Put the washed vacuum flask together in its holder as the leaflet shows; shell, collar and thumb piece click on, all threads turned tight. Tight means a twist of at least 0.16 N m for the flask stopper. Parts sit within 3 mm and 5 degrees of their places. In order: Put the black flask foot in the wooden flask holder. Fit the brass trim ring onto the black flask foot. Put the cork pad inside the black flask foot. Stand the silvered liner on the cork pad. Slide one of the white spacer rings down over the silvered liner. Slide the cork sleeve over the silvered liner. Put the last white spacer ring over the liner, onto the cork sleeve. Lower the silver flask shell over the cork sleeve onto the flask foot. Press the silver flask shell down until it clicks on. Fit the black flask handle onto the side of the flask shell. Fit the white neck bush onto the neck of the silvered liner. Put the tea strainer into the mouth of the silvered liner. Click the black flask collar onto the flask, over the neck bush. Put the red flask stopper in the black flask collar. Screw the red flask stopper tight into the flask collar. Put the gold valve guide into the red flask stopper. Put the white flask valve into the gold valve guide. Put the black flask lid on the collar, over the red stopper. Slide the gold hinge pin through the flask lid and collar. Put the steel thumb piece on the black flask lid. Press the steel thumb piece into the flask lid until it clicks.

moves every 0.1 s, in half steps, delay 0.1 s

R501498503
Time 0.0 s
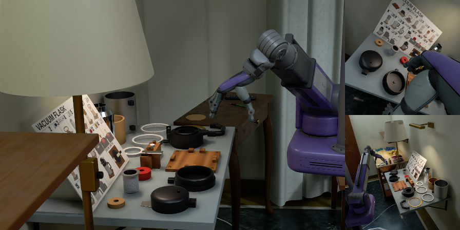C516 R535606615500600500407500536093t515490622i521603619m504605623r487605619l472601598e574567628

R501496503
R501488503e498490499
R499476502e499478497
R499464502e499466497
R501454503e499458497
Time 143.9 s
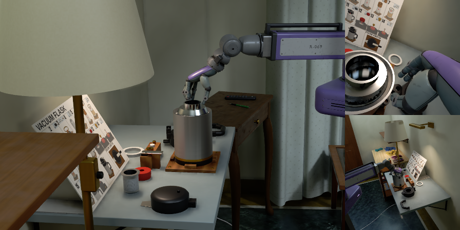C516 R514620708491597478407500536036t515522622i521573623m504574623r488574619l472574608e571573716

R502518501
R502518501
R502516501
R501510503
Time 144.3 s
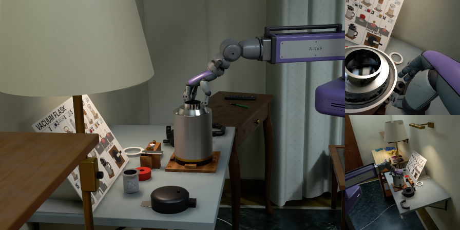C516 R514624708491597478407500536036t515522622i521573623m504574623r488574619l472575608e571577716

R501504503
R502500501
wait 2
Rt500501500i500497500m500498500r500498500l500498500
Rt500505500i500494500m500494500r500495500l500495500
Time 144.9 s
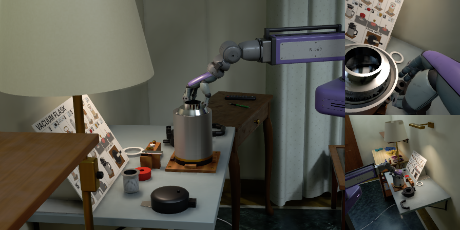C516 R514625708491597478407500536036t515522622i521573623m504574623r488574619l472575608e571577716

Ri500494500l500495500
Ri500493500m500494500r500495500l500494500
Rt500504500i500494499m500494499r500495500l500493500
Ri500494499m500494500r500495500
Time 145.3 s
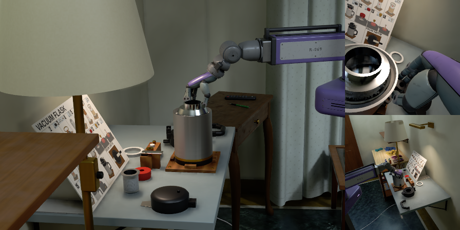C516 R514625708491597478407500536024t515527622i521565623m504567623r488568619l472569608e571577716

Rt500504500i500495499m500495500r500495500l500495500
Rt500504500i500498500m500496500r500495500l500496500
Rt499504500i500502501m500495500r500495500l500496500
Rt499502500i500504501m500499500r500495500l500496500
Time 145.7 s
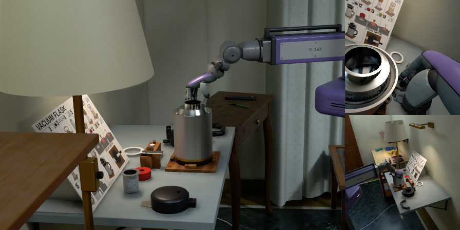C516 R514625708491597478407500536015t515531622i521561623m504561623r488561619l472562608e571577716

Rt501510496i500497499m500497498
Rt502520492i499490498m500494497
Rt502520492i499489497m500493497
Rm501491497r500498500l500499500
